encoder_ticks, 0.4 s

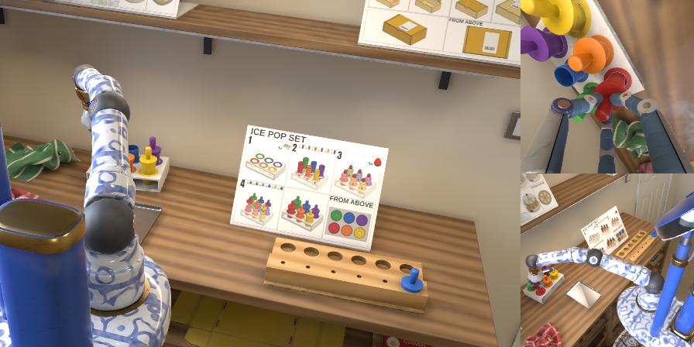R joints -22 65 32 40 -41 70 -81, 668 332 137, 26 -3 -97, -56 81 -17, 14, tips 0 -16 146, 12 6 146, -14 7 146. Torso joints 582. Base. Camera -799 -469 957, 86 17 -48, 23 -97 8
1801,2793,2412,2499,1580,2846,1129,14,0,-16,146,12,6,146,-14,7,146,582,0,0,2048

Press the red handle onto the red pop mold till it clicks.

1805,2797,2405,2527,1577,2818,1143,15,0,-17,146,13,7,146,-15,7,146,583,0,0,2048
